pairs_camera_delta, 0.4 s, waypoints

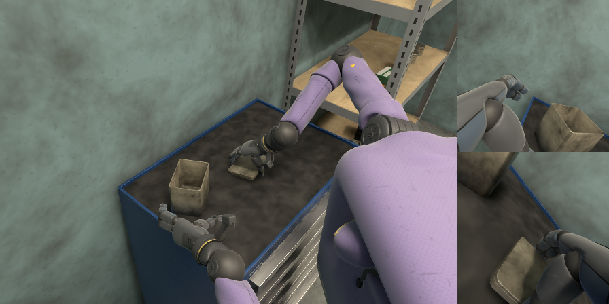R 60 49 1136, -1 70 72, -86 -37 36, 83, tips 16 -8 104, 26 92 107, 7 92 107. L -85 145 849, 8 -27 96, 99 13 -5, 83, tips 17 28 93, 26 -109 95, 7 -109 95. Camera 783, 3 -76 -65

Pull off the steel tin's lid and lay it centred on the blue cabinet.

R: position x=+1 y=+4 z=+4 rotation rx=+0.3 ry=+0.0 rz=+0.0 grip=-14 thumb thumb_x=+2 thumb_y=+37 thumb_z=+0 index index_x=+0 index_y=-39 index_z=-3 middle middle_x=+0 middle_y=-23 middle_z=+2 | L: position x=-2 y=-1 z=+2 rotation rx=-0.3 ry=+0.3 rz=-0.3 thumb thumb_x=+0 thumb_y=+0 thumb_z=+0 index index_x=+0 index_y=+0 index_z=+1 middle middle_x=+0 middle_y=-1 middle_z=-1
